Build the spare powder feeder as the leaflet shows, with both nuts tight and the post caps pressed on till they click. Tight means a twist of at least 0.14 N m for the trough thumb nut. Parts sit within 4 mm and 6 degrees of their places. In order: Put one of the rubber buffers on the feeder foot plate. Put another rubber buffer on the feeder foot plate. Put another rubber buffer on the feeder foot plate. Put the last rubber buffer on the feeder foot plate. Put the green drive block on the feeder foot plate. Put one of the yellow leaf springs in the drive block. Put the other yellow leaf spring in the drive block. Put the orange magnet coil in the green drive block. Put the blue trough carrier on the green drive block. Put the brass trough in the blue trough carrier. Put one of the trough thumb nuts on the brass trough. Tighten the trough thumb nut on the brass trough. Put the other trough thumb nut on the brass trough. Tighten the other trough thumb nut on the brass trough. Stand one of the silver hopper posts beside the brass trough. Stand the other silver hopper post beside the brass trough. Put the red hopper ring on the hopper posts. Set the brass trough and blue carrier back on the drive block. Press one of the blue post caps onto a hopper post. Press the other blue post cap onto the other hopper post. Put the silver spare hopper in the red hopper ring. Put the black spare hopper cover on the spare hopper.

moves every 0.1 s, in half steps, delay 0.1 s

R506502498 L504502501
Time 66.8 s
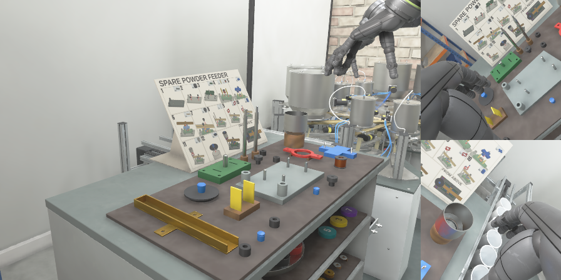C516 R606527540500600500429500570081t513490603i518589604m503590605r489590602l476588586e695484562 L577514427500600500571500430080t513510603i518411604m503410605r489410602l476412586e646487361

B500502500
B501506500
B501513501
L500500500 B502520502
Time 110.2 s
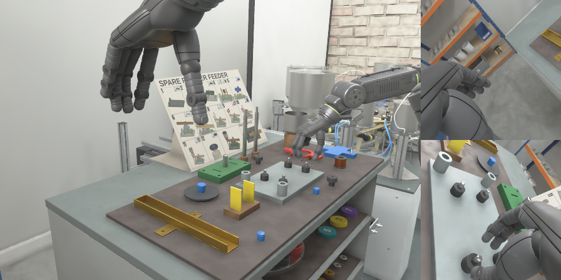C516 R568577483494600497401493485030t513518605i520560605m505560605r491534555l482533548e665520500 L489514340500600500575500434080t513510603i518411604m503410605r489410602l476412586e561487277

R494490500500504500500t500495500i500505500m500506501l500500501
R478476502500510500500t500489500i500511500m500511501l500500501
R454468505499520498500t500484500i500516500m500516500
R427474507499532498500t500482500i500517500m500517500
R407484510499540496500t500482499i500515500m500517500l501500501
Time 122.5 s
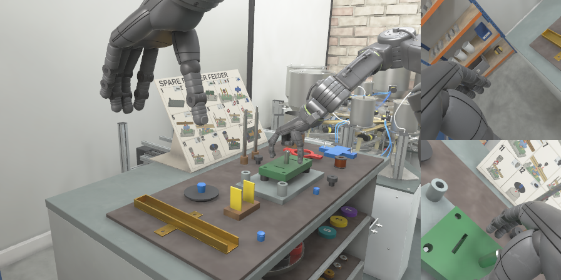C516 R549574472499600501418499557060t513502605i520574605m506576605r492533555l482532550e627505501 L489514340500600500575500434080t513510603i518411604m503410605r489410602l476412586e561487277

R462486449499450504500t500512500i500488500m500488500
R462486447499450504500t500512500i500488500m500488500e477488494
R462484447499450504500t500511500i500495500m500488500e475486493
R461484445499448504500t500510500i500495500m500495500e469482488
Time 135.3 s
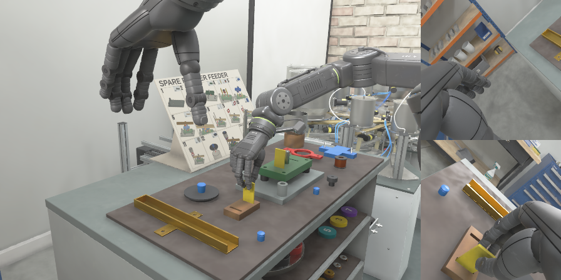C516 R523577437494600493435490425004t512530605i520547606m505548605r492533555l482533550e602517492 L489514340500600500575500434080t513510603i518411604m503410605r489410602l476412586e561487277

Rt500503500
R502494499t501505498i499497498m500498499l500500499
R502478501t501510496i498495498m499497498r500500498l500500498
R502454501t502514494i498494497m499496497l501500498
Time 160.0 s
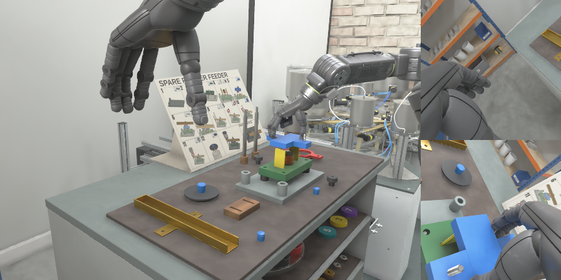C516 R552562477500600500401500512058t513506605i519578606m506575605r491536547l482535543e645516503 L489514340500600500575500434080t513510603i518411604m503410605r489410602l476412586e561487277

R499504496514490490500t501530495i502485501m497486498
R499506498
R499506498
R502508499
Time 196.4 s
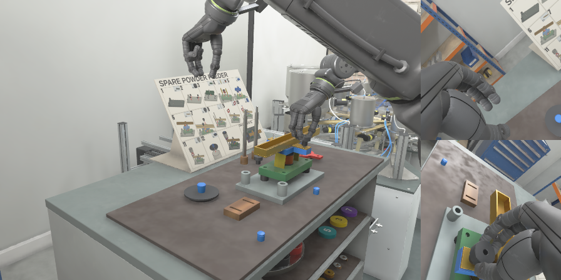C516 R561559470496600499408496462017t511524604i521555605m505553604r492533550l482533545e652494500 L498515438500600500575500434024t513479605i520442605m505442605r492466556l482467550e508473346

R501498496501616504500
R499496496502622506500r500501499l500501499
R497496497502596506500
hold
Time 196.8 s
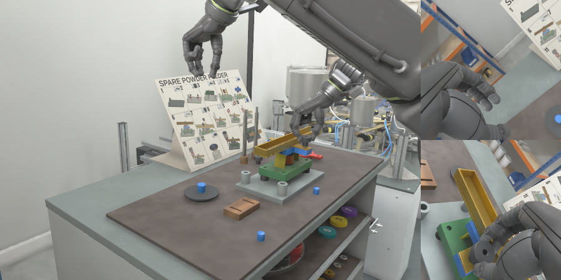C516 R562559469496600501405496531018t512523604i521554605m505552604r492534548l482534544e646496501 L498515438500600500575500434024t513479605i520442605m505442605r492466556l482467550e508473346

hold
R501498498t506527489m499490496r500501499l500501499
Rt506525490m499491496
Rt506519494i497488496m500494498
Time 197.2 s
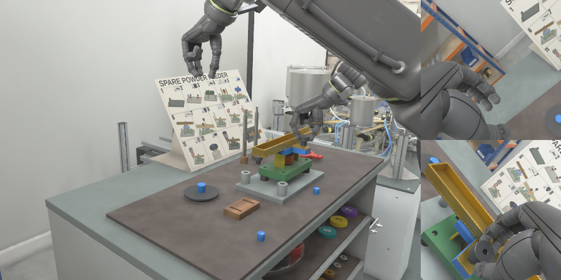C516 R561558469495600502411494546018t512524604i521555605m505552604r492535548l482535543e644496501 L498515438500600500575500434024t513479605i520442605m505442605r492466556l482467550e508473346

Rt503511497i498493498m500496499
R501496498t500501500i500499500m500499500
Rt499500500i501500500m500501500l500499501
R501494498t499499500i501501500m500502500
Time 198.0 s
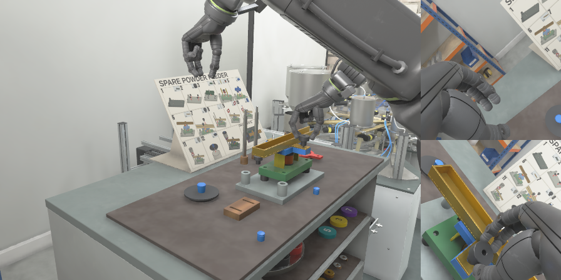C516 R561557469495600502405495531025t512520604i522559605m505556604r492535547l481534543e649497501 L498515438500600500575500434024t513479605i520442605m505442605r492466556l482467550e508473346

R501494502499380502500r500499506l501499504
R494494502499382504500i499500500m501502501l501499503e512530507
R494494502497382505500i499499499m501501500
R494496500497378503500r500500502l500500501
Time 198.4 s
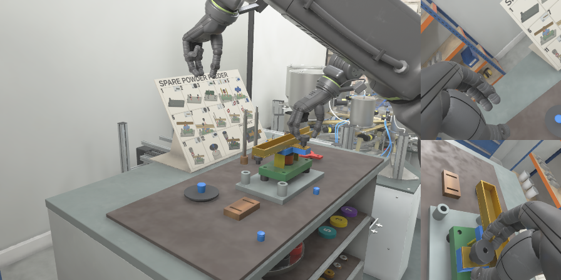C516 R561557469496600499404496474032t512517604i520562606m505561605r492534553l482533547e654498501 L498515438500600500575500434024t513479605i520442605m505442605r492466556l482467550e508473346

R497496497497372503500l500500501
R496496495494366502500r500500502l500500501
R498496492494364502500l500500501e390528503
R498500492496368501500l500500501e382516495
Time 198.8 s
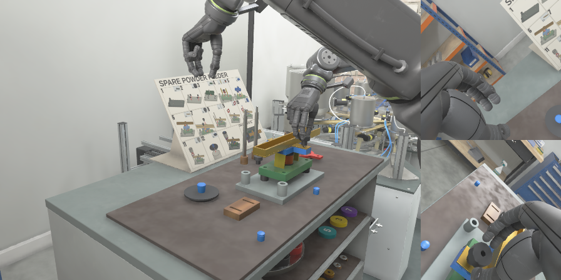C516 R561557470497600497443496418032t512517604i520561605m506561605r492534555l482533548e645506503 L498515438500600500575500434024t513479605i520442605m505442605r492466556l482467550e508473346

R499504490496374501500l500499502e375468480
R500504492498398501500e389426468
R501502498500436500500e420424469
R502498499502470499500
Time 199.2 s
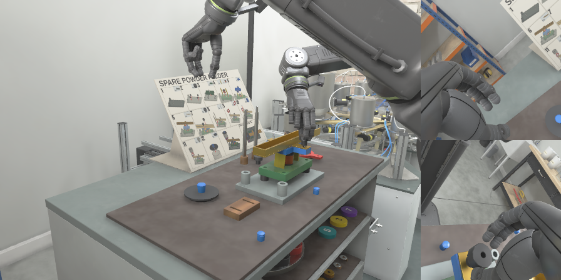C516 R560558468500600493516493402032t512517604i520561605m506561605r492534556l482532550e624499499 L498515438500600500575500434024t513479605i520442605m505442605r492466556l482467550e508473346

R502498501
hold
hold
R505504503t500502500i500499500m500498500
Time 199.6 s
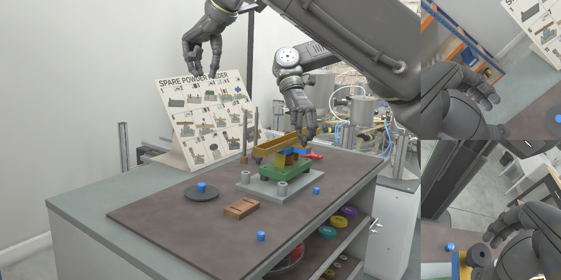C516 R560557468501600494523494403032t512517604i520561605m506561605r492534556l482532550e622497498 L498515438500600500575500434024t513479605i520442605m505442605r492466556l482467550e508473346

R506506505t500505500i500494500m500495500
R506506505i500491500
R505502503500508500500t500504500i500497500m500495500
R502500501500542500500t500503500i500502500m500495500
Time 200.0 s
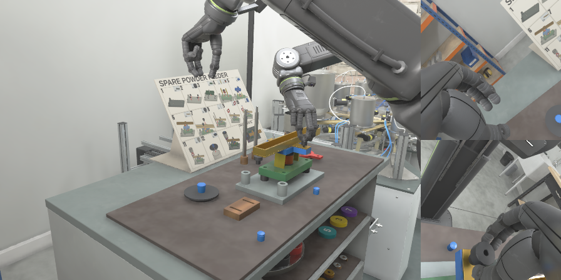C516 R560558469501600494523494403024t512521604i520557605m506557605r492534556l482532550e623497499 L498515438500600500575500434024t513479605i520442605m505442605r492466556l482467550e508473346

R502502501500584500500t501505499i500497499m499498499
R502502501500616500500t502516496i499490498m499493497r500500498l501501498e606518521
R504500501500630500500t504525490i498486496m499488494
R504498501500636500500t504526489i498485495m499487494r500500497
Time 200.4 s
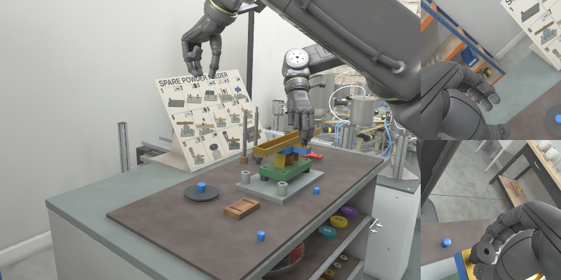C516 R561559470499600495479495402020t512523604i520556605m505555605r492534555l482533549e637499501 L498515438500600500575500434024t513479605i520442605m505442605r492466556l482467550e508473346

R504498499501634502500t505527489i498484495m500487494l500500498e601484496
R503498497499626502500t504525490r500500498e581480491
R501498498499616504500m500487495r500500498l500500498e554468486
R503498495497608503500r500500498l500500498e532474489
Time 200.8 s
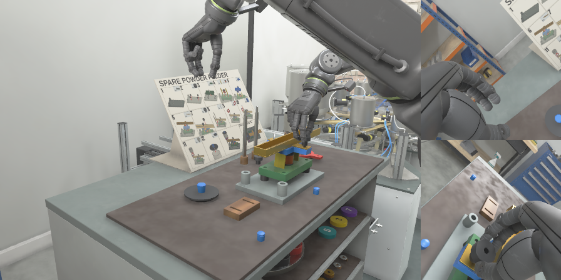C516 R561559470497600498419496442018t512524604i521556605m506554604r492534552l482533547e651496500 L498515438500600500575500434024t513479605i520442605m505442605r492466556l482467550e508473346

R502498493499604502500e514504498
R502498493499604502500t505526489r500500498l500501498e502526508
R501498496501614504500
R499496498501622504500r500500498l500501498
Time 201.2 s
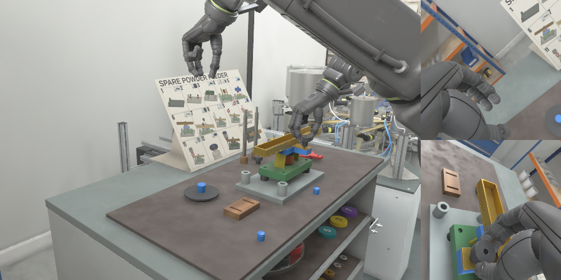C516 R562559469496600500400496496018t512524604i521555605m506554604r492534550l482534544e652497500 L498515438500600500575500434024t513479605i520442605m505442605r492466556l482467550e508473346

R497496497502598506500
R495496497502560506500
Rm499488495r499501499l500501499
hold
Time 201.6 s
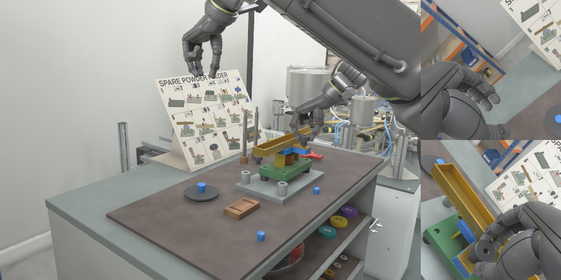C516 R561559469494600502411494545018t512524604i521556605m506554605r492534548l482535543e644497501 L498515438500600500575500434024t513479605i520442605m505442605r492466556l482467550e508473346

Rt504521492i497487496m499491496
Rt504518494i497488497m500492497r500501499
hold
Ri498488496r500501499
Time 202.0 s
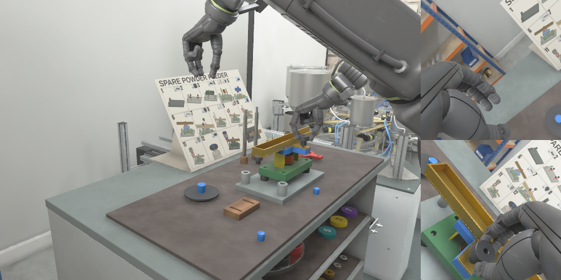C516 R561558470494600503412493546019t512524604i520556605m505554605r491535547l482535542e644497501 L498515438500600500575500434024t513479605i520442605m505442605r492466556l482467550e508473346

Rt502513497i499492498m499495498r500501500
R501498498t500503499i500498499m500499499r500500501
R501496498t499500500i500501500m500501500r500499500
R501494498t500499500i500502500m500502500
R502492499499488498500t500499500i500502500m500502500
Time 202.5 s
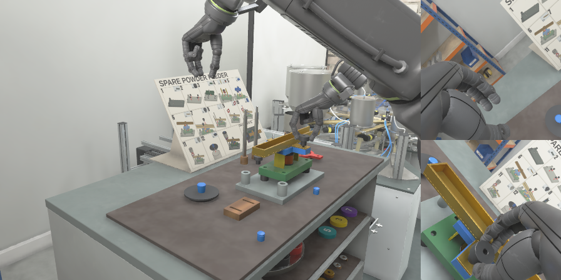C516 R561558470494600503412493546021t513522604i521557605m505554605r492535547l482535542e644497501 L498515438500600500575500434024t513479605i520442605m505442605r492466556l482467550e508473346

R502490499499450498500t500498500i500503500m500503500
R502492499501410498500t500496500i500504500m500505500r500500501l500499501
R502494499500386500500t500497500i500503500r500499505l500499503e561504495
R501494502499380502500m500503500r500499504l501498505
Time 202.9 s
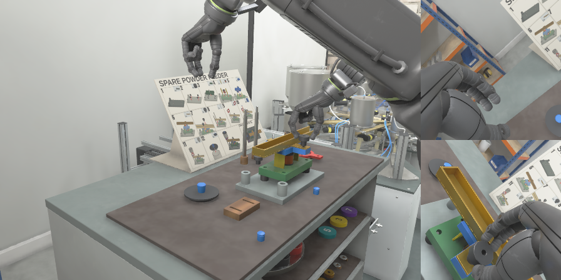C516 R561558469496600501402496518029t512518604i521561606m505559605r492535547l481535543e651498501 L498515438500600500575500434024t513479605i520442605m505442605r492466556l482467550e508473346

R497494503497380505500i499500500l500499503e516524504
R494492502497380505500r500501503l501498503
R494494500497376505500r500501503l501499502
R495496497497370503500l501499502
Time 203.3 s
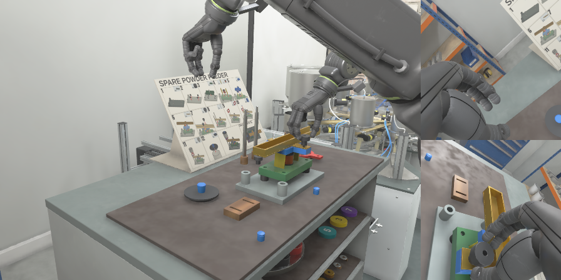C516 R561557470497600499412496453031t512517604i520561606m505561605r492534552l482533547e652502502 L498515438500600500575500434024t513479605i520442605m505442605r492466556l482467550e508473346

R496496495495364504500r500500502
R498496492494362502500l500500501e390522503
R498498492496368501500e384506494
R499502490498374501500r500499501e378472481
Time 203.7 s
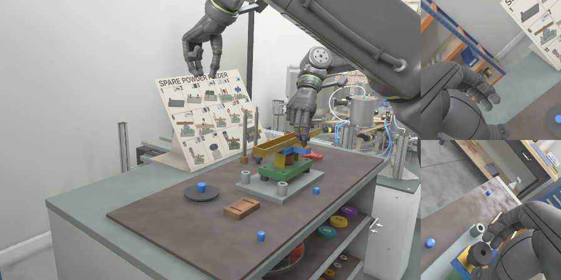C516 R561557470498600495458495409031t512517604i520561606m505561605r492534555l482532549e641507503 L498515438500600500575500434024t513479605i520442605m505442605r492466556l482467550e508473346

R500504492498394501500l500501501e387434468
R501502496500430500500e418432470
hold
hold
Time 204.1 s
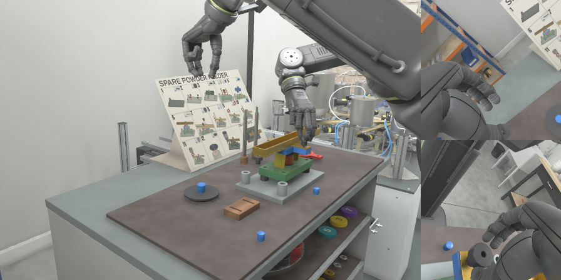C516 R560558469501600493521493402031t512517604i520561606m505561605r492533556l482533550e623498499 L498515438500600500575500434024t513479605i520442605m505442605r492466556l482467550e508473346

hold
hold
hold
hold
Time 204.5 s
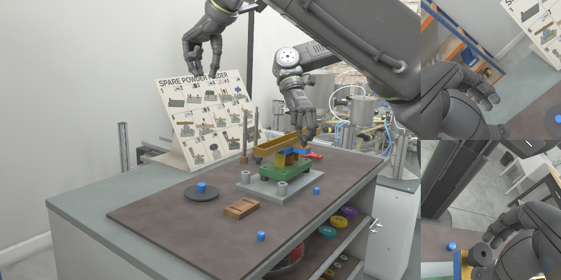C516 R560558469501600494523494403031t512517604i520561606m505561605r492533556l482533550e622497498 L498515438500600500575500434024t513479605i520442605m505442605r492466556l482467550e508473346

R502502499t500504500i500495500m500496500
R504504501t500505500m500495500
R504506501i500494500m500495500
R504504501500508500500t500501500i500494500m500495500
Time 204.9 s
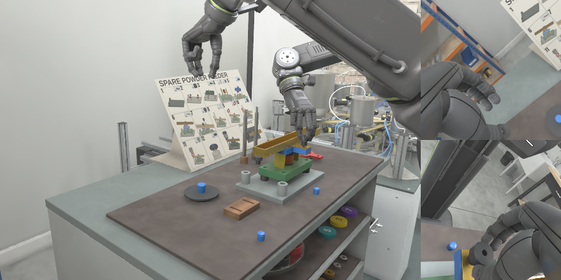C516 R560558469501600494523494403024t512521604i520557606m505556605r492533556l482533550e623497499 L498515438500600500575500434024t513479605i520442605m505442605r492466556l482467550e508473346

R502502499500542500500t501504499i500497499m500498499
R502502501500584500500t502515496i499492498m500494498r500500498l500500498
R503502503500616500500t504526491i498488496m499490496e606518521
R505500503500630500500t504528489i498485495m499488495r500500497
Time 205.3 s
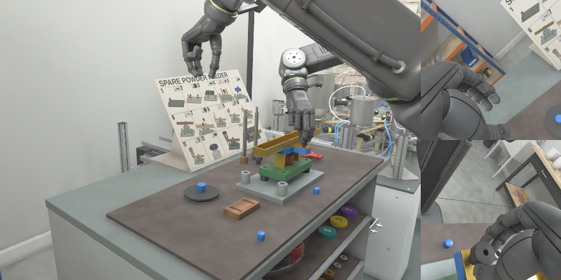C516 R560559469500600495488495401019t512523604i520556606m505554605r492533554l482533549e632498501 L498515438500600500575500434024t513479605i520442605m505442605r492466556l482467550e508473346

R504498501498636501500t504527489i498483494m499487494l501500498
R504498501499636502500r500500498e601486496
R504498499499626502500m500488495r500500498l501500498e581480491
R503498497499614502500r500500498l500500498
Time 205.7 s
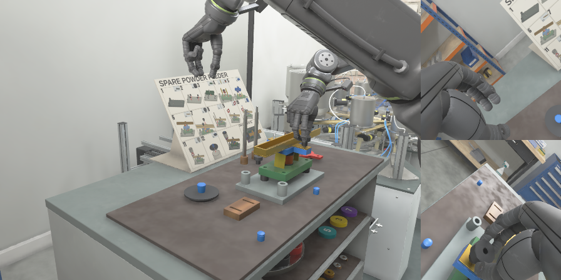C516 R561559470497600498424496435018t512524604i521556605m504553604r492533552l483533547e649497501 L498515438500600500575500434024t513479605i520442605m505442605r492466556l482467550e508473346

R503498495499606502500e530470487
R502498493499602502500r500500498l500500498e516498497
R502498493499602502500e504528507
R501498496501612504500
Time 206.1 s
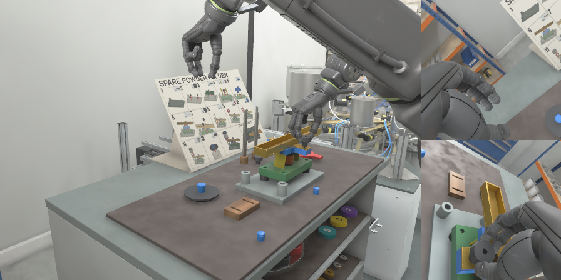C516 R561559470496600499401496488018t511524604i521555605m505553604r492533549l482533544e653495500 L498515438500600500575500434024t513479605i520442605m505442605r492466556l482467550e508473346

R499498498501622504500t506527489r500501499l500501499
R498496499502602506500
R497496497502564506500
Ri496483494r499501499l500501499
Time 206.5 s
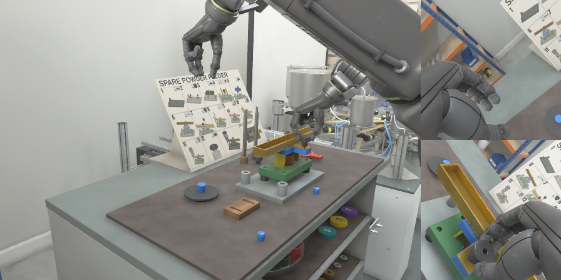C516 R561559470495600502410494543018t512524604i521555605m505553604r492534548l482534544e645497501 L498515438500600500575500434024t513479605i520442605m505442605r492466556l482467550e508473346

hold
Rt505523492i497485495m500492497
Rt504519494i498487496m500494498r500501499
hold
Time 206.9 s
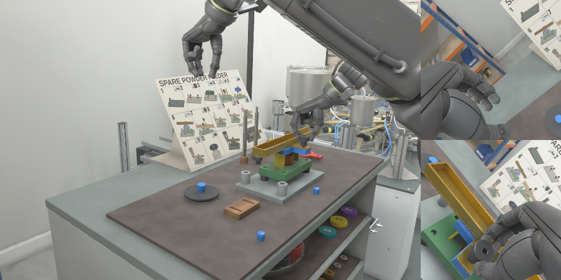C516 R561559470494600503412494546018t513524604i520556605m505553605r491535548l482535543e644496501 L498515438500600500575500434024t513479605i520442605m505442605r492466556l482467550e508473346

Rt502512497i498492498m500496499
R499498498t500503500i500499500m500499500r500499500
R501496498t500500499i500501500m500501500
R502494499t500499500i500502500m500501500
R502494499500484500500t500499499m500502499
R502492499499446498500t500498500i500502500m500502500
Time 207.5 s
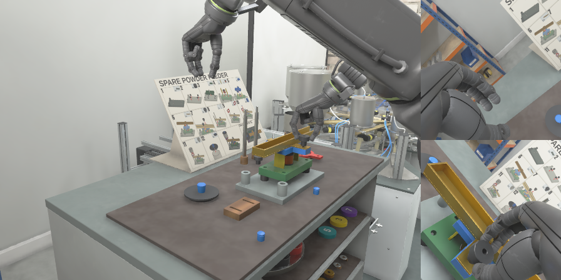C516 R561558470494600503411494546023t513521604i520558606m505555605r492534547l482535543e645496501 L498515438500600500575500434024t513479605i520442605m505442605r492466556l482467550e508473346

R501492498499408498500t500496500i500504500m500505500r500500503l500499502e562508497
R500492500500386500500m500505500r500499503l500499503e559502495
R498492501499380502500i500501499m500504500r500499506l501498503e537506498
R494492502499382504500l501499504e512526505
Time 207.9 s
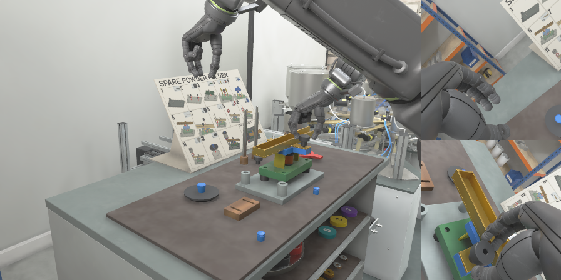C516 R562558469497600500400497500031t513518604i520562606m505560605r492534550l482534545e653497500 L498514438500600500575500434024t513479605i520442605m505442605r492466556l482467550e508473346

R494494500497382505500l500500503
R493496498497378505500r500500502
R497496497495372504500l500500501
R496496495495366504500l500500501e409536510
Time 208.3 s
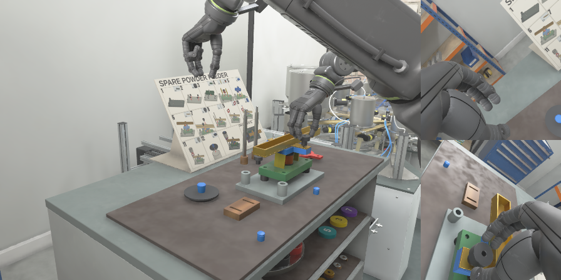C516 R561557470497600498416496445032t513517604i520561605m505561605r492533554l482533548e652502502 L498515438500600500575500434024t513479605i520442605m505442605r492466556l482467550e508473346

R498496492494364502500t500501500r500501501e390522503
R498498492496368501500l500500501e384504494
R497502490498374501500e374482483
R498504492498394501500e385438469
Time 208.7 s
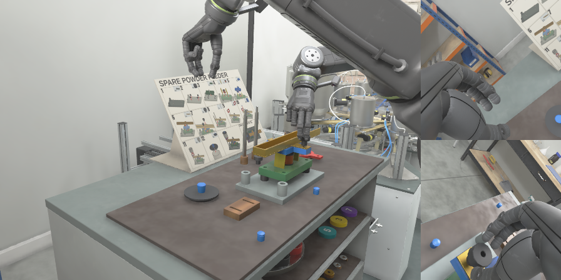C516 R560557469498600494476494403031t513518604i520561605m505561605r492534555l482533549e637506503 L498515438500600500575500434024t513479605i520442605m505442605r492466556l482467550e508473346

R500502494500430500500e416436470
R501500498
hold
hold
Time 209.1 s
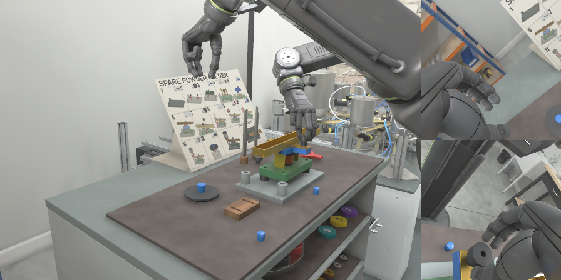C516 R560558468501600493523493403031t513518604i520561605m505561605r492534555l482533550e623498499 L498515438500600500575500434024t513479605i520442605m505442605r492466556l482467550e508473346

hold
hold
hold
R504500501t500504500i500497500m500496500
